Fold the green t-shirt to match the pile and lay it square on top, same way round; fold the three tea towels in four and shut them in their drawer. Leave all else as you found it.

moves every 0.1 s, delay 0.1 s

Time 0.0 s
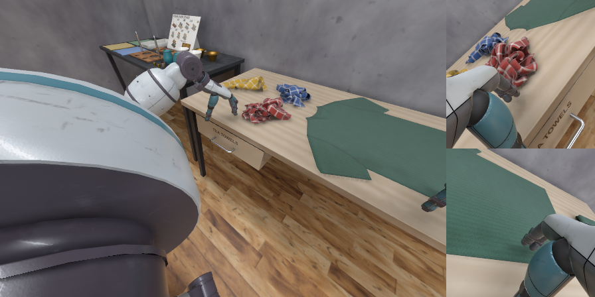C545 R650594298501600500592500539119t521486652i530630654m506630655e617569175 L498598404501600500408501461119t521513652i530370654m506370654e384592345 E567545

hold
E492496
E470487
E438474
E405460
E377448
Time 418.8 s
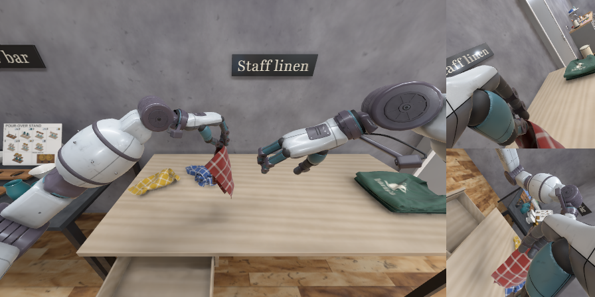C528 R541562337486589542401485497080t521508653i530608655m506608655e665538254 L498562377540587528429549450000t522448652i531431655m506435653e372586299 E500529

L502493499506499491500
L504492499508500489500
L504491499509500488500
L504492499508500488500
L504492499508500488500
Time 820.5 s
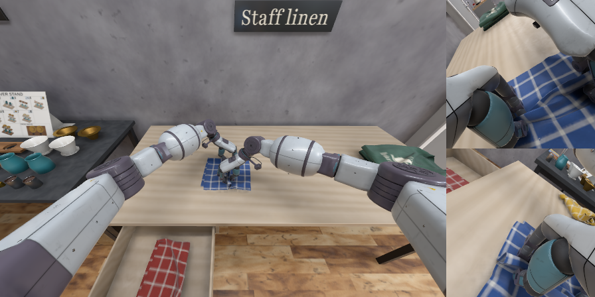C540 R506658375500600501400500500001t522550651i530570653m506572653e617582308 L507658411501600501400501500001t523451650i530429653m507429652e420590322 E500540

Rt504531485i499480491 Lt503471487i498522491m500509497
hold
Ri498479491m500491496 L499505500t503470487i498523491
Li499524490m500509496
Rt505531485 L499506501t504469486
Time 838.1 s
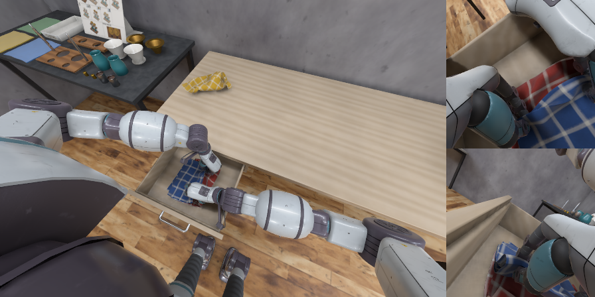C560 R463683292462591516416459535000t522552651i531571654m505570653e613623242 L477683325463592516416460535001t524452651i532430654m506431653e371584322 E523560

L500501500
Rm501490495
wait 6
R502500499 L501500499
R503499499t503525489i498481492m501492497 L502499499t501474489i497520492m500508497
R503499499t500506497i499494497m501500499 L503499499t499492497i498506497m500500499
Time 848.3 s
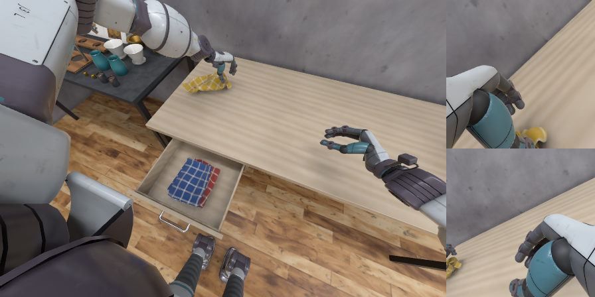C560 R600617330430548554561500579032t521532653i530585655m506585655e656566174 L507635451516598514428522434055t521480653i530404655m506404655e417525357 E523560

hold
hold
L501500500499500501500
L502503500499499501500
L503506500498498502500
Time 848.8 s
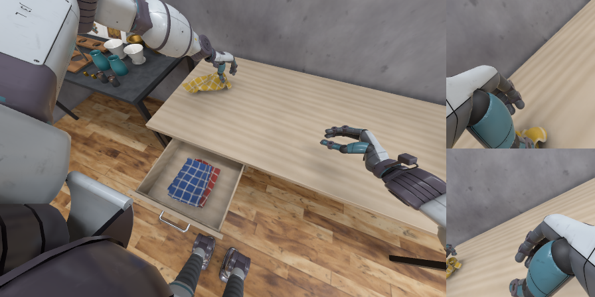C560 R600617330430548554561500579032t521532653i530585655m506585655e656566174 L508636452516598513428520434055t521480653i530404655m506404655e418524358 E523560

L504511500497497503500
L506511501497497503500
L506513501497496504500e524498504
L505514501497496505500e521501503
L503515501497497504500e517505503
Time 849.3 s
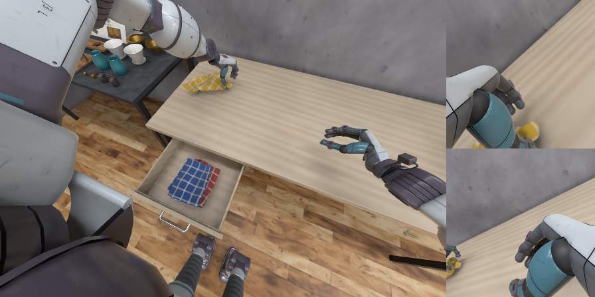C560 R600617330430548554561500579032t521532653i530585655m506585655e656566174 L510642452509599508431512428055t521480653i530404655m506404655e429523360 E523560

L501516501497498503500e513509503
L501515501498499503500e510510502
L501511501498499502500e508509502
L500510501499500502500e506508501
L500508500499500501500
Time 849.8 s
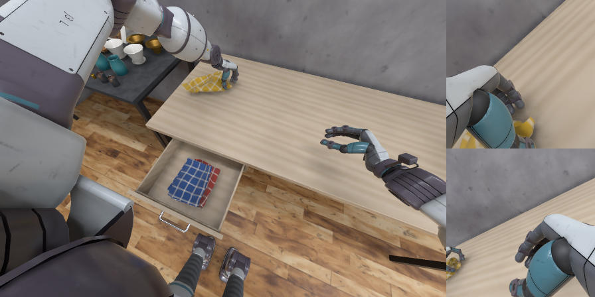C560 R600617330430548553561500579032t521532653i530585655m506585655e656566174 L510650452504600504432505427055t521480653i530404655m506404655e434528361 E523560

L501503500
L500501500500500500500
hold
Lt501500500
hold
Lt500495500i500504500m500503500
L500501500i500506500m500505500
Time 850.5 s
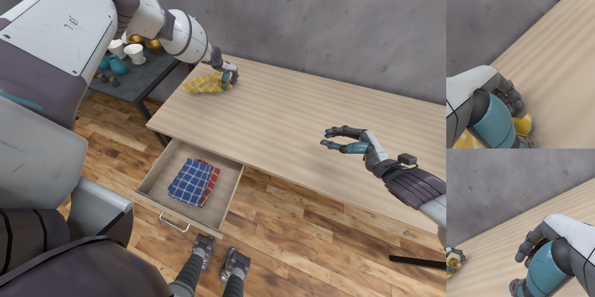C560 R600617330430548554561500579032t521532653i530585655m506585655e656566174 L510651452503600503432505427054t521479653i530405655m506405655e434529361 E523560

Lt500495500m500505500
Lt500496499m500501499
Lt501485497i499509498m500504499
Lt500499500i500501500m500501500
Lt500496500i500505499m500503500
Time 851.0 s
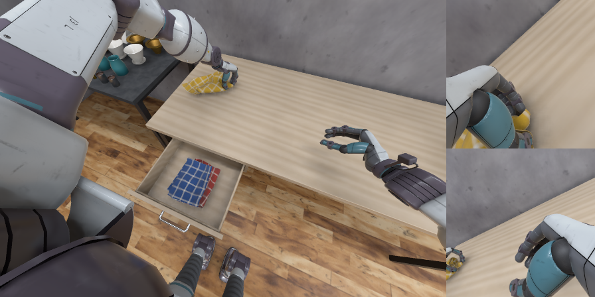C560 R600617330430548554561500579032t521532653i530585655m506585655e656566174 L510651452503600503432505427034t522467652i530414654m506411654e434529361 E523560

Lt501484496i500513497m500507498
Lt503467490i499523494m500512497
Lt504468488i500521493m500513496
L500501500t503479492i500514496m500511498
Lt502482493i500514496m500508499
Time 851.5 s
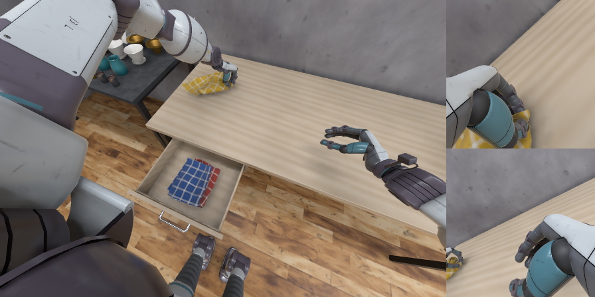C560 R600617330430548554561500579032t521532653i530585655m506585655e656566174 L510651452503600503432505427001t523448647i530429651m506425651e434529361 E523560

Lt502481492i499516495m500506499
Lt503479491i499518493m500507498
L500501500t503478490i499520492m501508498
Lt504477490
Li500522492m501508498
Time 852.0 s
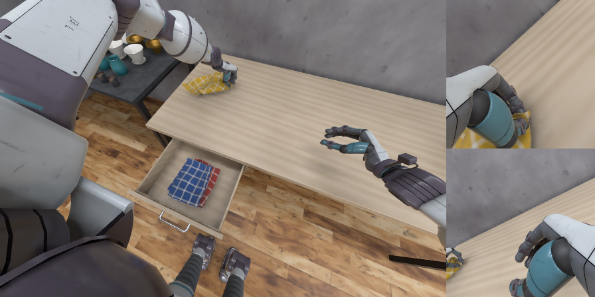C560 R600617330430548554561500579032t521532653i530585655m506585655e656566174 L510651452503600504432505427000t522447649i529429653m506429651e434530361 E523560

Lt504476489
Lt504475489i499523491m500509497
Lt503474488
Li496522490m500509496
Lt503473487i495522490m500509496
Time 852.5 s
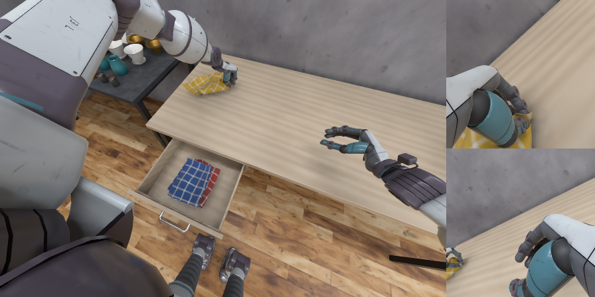C560 R600617330430548554561500579032t521532653i530585655m506585655e656566174 L510651452504600504432505427000t522446649i532431654m506431652e434529361 E523560

hold
Lm501510496
Li497524489
L500500501501500499500
L500498500503499498500
L498494499506499496500t505472487
L498489499508500493500i499524489
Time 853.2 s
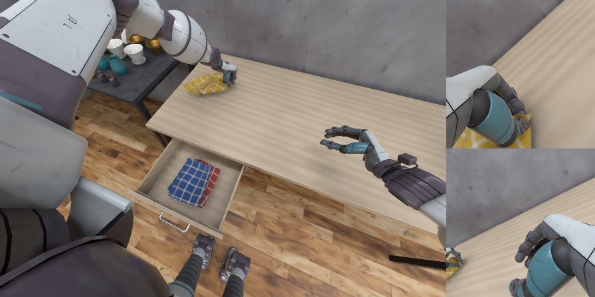C560 R600617330430548554561500579032t521532653i530585655m506585655e656566173 L510650452507599508433511426000t521446650i530431654m506431653e433527360 E523560

L499487498508500491500m500511495
L500489497506500492500t505472486e478501497
L500491497505499495500i497525489e480503497
L499494498504498497500t505471486e481505497
L499494498504498497500m502511495e482506497
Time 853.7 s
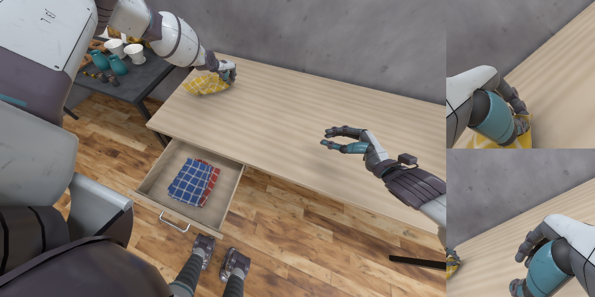C560 R600616330430548554561500579032t521532653i530585655m506585655e656566173 L510644451518596520436526428000t521446650i531432654m505432653e423526359 E523560

L498495497504499497500i498525488m502511495e480508496
L499486497506499495500t505470485i498526488
L499481495507499494500m501512494
L500474492506498495500e471501492
L503469490505498496500t505469485e475495492
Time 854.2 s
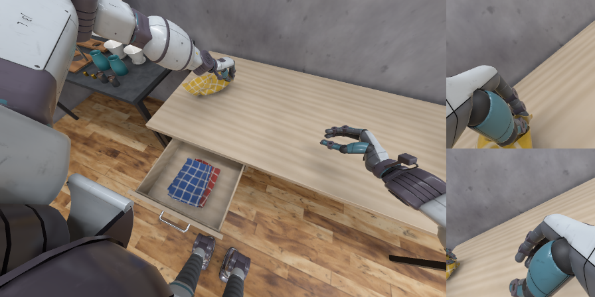C560 R600617330430548553561500579032t521532653i530585655m506585655e656566173 L510635449524592530441539429000t521446651i531433655m505432654e411528356 E523560

L505467486504498496500e478490492
L507465484504497496500m501512494e478489491
L507464482504497497500e477494491
L508462480503497497500i498527487e476497490
L509462478503498497500m502513494e476503490
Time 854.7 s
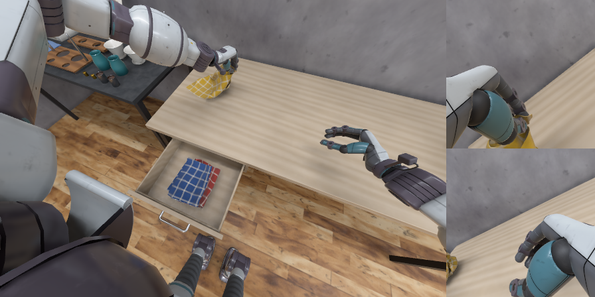C560 R600617330430548553561500579032t521532653i530585655m506585655e656566173 L513616440528588538447547429000t521446651i530432655m505432654e398524351 E523560

L509463478504498497500e477505490
L508468478503498498500e483500492
L509467480t505468484e488490493
L509468479500501499500e493481494
L509471477500502500500
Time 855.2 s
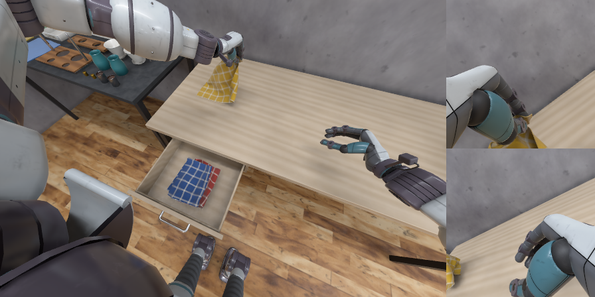C560 R600616330430548554561500579032t521532653i530585655m506585655e656566173 L518597429530585543451552430000t521446651i530433655m506432655e390521347 E523560

L509472476499502501500e493484494
L509472475498502501500e492490494
L509472474499503501500e493488494
L509474473499503501500e498482495
L510472473499502500500e499480496
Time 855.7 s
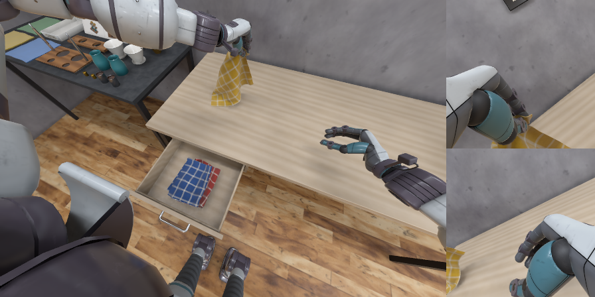C560 R600617330430548553561500579032t521532653i530585655m506585655e656566173 L523582415530586540447551432000t521446651i530433655m506432655e387513344 E523560

Re500500500 L510473472499502500500e499479495
L510474472498503501500
L510474472
L511472472499502501500
L512474472499503501500e501490497
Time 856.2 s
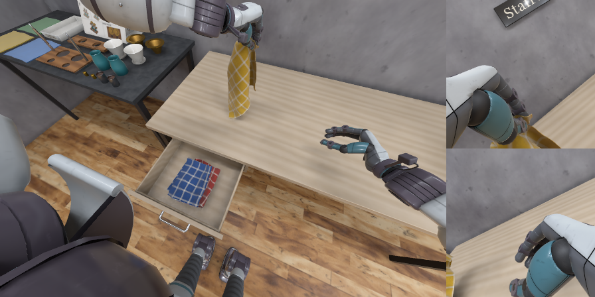C560 R600617330430548554561500579032t521532653i530585655m506585655e656566173 L528568400531587538444549433000t521446651i530433655m506432655e387503341 E523560

L512473473499503501500e500491497
L511473474499502501500
L511472474499502501500
L512471475498502501500
L513471476498502501500
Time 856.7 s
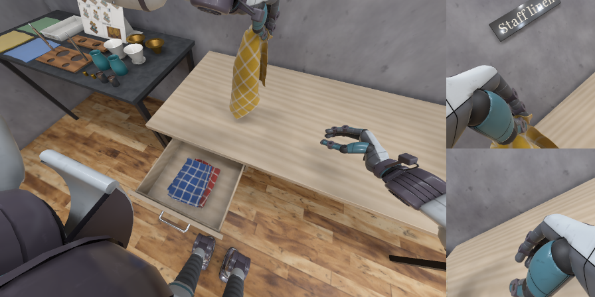C560 R600616330430548554561500579032t521532653i530585655m506585655e656566173 L534553385531588535441547435000t521446651i530433655m506432655e388495339 E523560

L513470478498503502500e507483497
L512470478498503502500e508487498
L512470479498502502500e509483497
L512470479498502502500e509486498
L513468478498503502500e510490500
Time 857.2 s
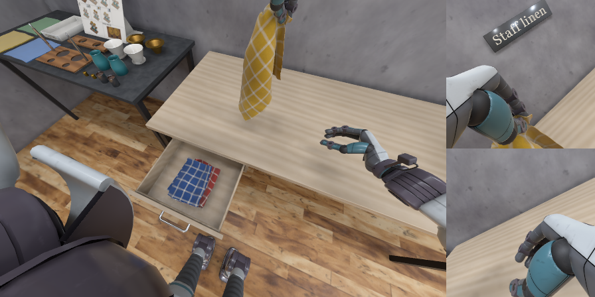C560 R600616330430548554561500579032t521532653i530585655m506585655e656566173 L541536373530590531436543436000t521446651i530433655m506432655e392487338 E523560

L513469479498503502500e510486498
L513468480498502502500e512484498
L512471481498502502500e512493502
L511474484498502501500e511494502
L509480488498502501500
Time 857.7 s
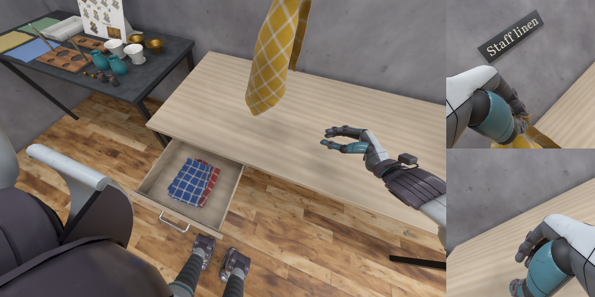C560 R600617330430548554561500579032t521532653i530585655m506585655e656566174 L547521362528592526432538437000t521446651i530433655m506432655e398482338 E523560

L506484491
L503492495
hold
hold
hold
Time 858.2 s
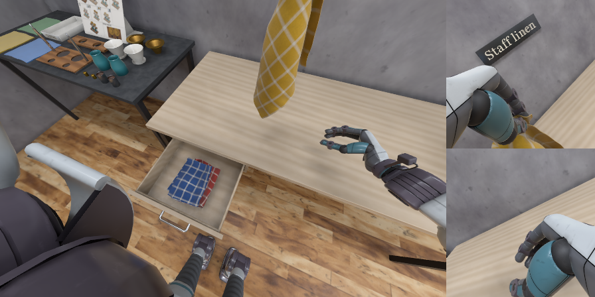C560 R600617330430548554561500579032t521532653i530585655m506585655e656566174 L549517360528593525432537437000t521446651i530433655m506432655e400479337 E523560

hold
hold
E496496
E477479
E448454
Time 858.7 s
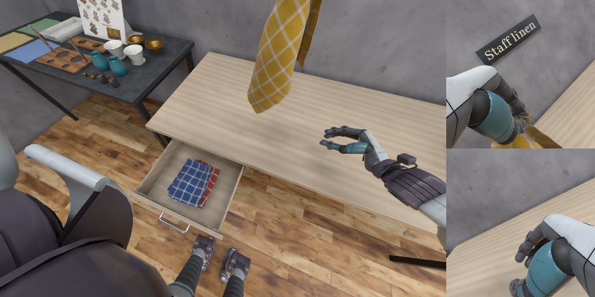C559 R597617332429548552559500581032t521532653i530585655m506585655e657566177 L546517361527593526433537436000t521446651i530433655m506432655e397480335 E522559

E424433
E417428
E434442
hold
hold
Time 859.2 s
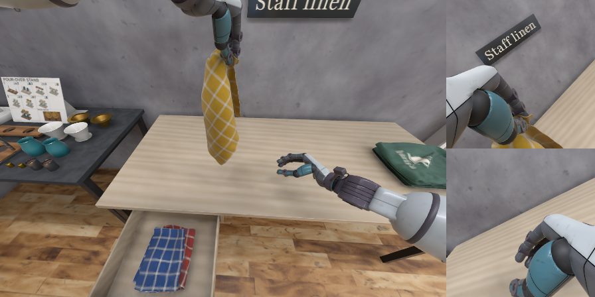C541 R557623356415548524527500596032t521532653i530585655m506585655e667572231 L499523365516593534460537417000t521446651i530433655m506432655e369486289 E501541

hold
hold
hold
hold
hold
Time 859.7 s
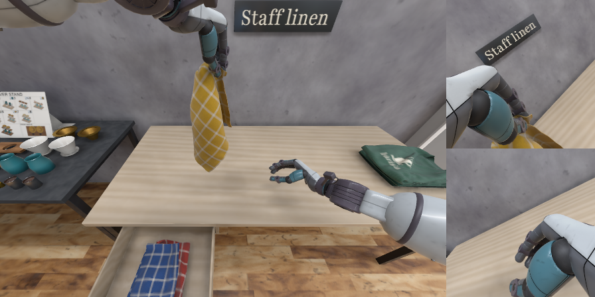C540 R555623356415548522526500597032t521532653i530585655m506585655e667573234 L496524364516593534461537416000t521446651i530433655m506432655e367486286 E500540

hold
hold
hold
hold
hold
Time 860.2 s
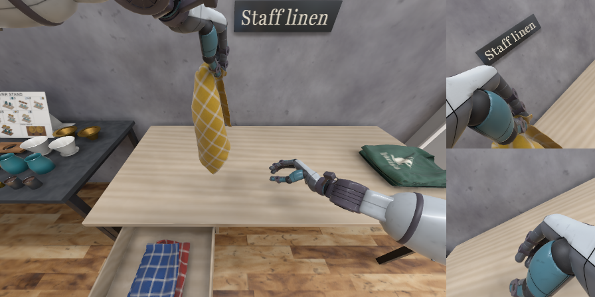C540 R555623356415548522526500597032t521532653i530585655m506585655e667573234 L496524364516593534461537416000t521446651i530433655m506432655e367486286 E500540

hold
hold
hold
hold
hold
